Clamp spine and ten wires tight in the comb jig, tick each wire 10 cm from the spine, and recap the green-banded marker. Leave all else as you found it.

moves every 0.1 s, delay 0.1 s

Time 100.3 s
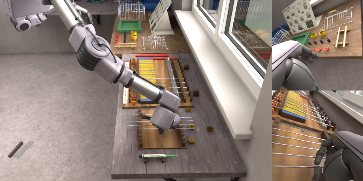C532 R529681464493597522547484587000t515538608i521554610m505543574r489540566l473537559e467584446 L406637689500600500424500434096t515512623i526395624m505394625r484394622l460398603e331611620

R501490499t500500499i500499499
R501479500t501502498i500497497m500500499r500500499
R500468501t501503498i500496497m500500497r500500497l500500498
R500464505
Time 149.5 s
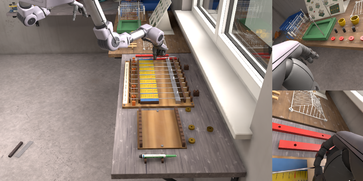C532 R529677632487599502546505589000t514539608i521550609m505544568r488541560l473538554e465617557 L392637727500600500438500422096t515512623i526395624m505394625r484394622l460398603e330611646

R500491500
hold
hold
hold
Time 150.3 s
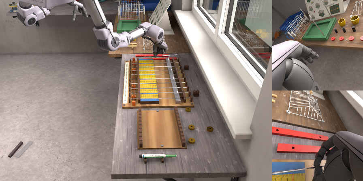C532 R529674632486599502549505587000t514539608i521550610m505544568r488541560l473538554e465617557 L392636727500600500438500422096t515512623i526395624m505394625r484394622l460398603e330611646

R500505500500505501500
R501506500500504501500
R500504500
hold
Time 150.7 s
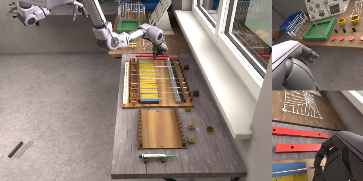C532 R529676632484599503555506583000t514540608i521550610m505544568r488541560l473538554e464617557 L392637727500600500438500422096t515512623i526395624m505394625r484394622l460398603e330611646

Rt502504499
hold
R500501500
R500503500
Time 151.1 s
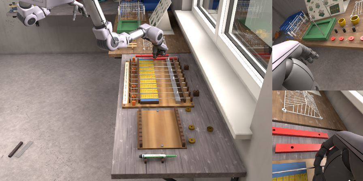C532 R529676632484599503555506583000t514540608i521550610m505544568r488541560l473538554e464617558 L392637727500600500438500422096t515512623i526395624m505394625r484394622l460398603e330611646

R500504500500501500500
R500505500
R499506500
R500506500
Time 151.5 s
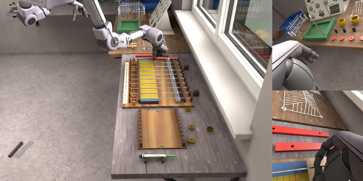C532 R529678632484599503555506583000t514540608i521550610m505544568r488541560l473538554e464617558 L392637727500600500438500422096t515512623i526395624m505394625r484394622l460398603e330611646

R500504500
R500502500
hold
hold
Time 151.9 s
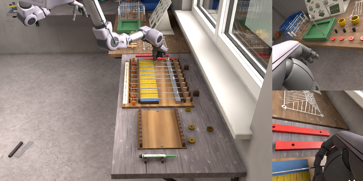C532 R529680632484599503555506583000t514540608i521550610m505544568r488541560l473538554e464617558 L392637727500600500438500422096t515512623i526395624m505394625r484394622l460398603e330611646

hold
Rt501502499i500497498
Rt501500500i500499500
Rt500499500i500501500
Rt500499500
Rt500498500i500502500
Rt500498500i500502500
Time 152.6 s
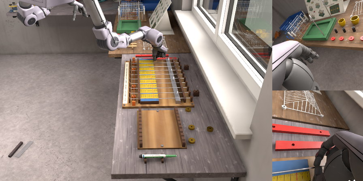C532 R529680632484599503555506583000t514539609i521551610m505544568r488541560l473538554e464617558 L392637727500600500438500422096t515512623i526395624m505394625r484394622l460398603e330611646

Rt500495500i500505500
Rt501493500i501508500m500500503r500499503l500499502
Rt501495500m500500505r500499505l500499504
Rt501498500m500500505r500499505
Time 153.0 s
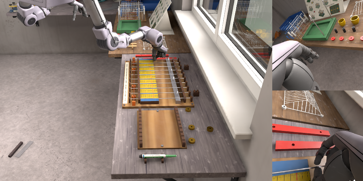C532 R529680632484599503555506583000t514535609i522556610m505544568r488541560l473538555e464617558 L392637727500600500438500422096t515512623i526395624m505394625r484394622l460398603e330611646

Rl500500503
Rm500500502r500500502
R500495500
R500486500
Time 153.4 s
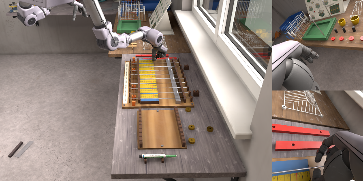C532 R529680632484599503555506583004t515532609i522560610m505544573r489540565l473537559e464617558 L392637727500600500438500422096t515512623i526395624m505394625r484394622l460398603e330611646

R500476500
R500467500
R501467500
R501473500
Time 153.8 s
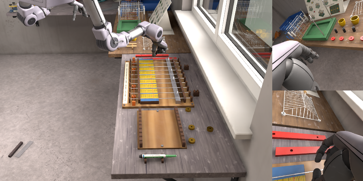C532 R529670633484599503555506583004t515532609i522560610m505544574r489540566l473538559e464617557 L392637727500600500438500422096t515512623i526395624m505394625r484394622l460398603e330611646

R500483500
hold
hold
R500500500
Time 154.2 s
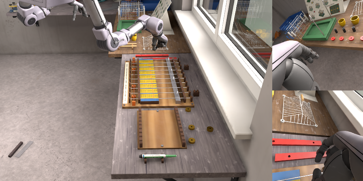C532 R529662632484599503555506583004t515532609i522560610m505544574r489540566l473538559e464617556 L392637727500600500438500422096t515512623i526395624m505394625r484394622l460398603e330611646

hold
Rt500499501i500502502m500500501
Rt500494507i501511510m500501512
Rt499479515i502528516m500510532
Rt500466514i503538512m500539546
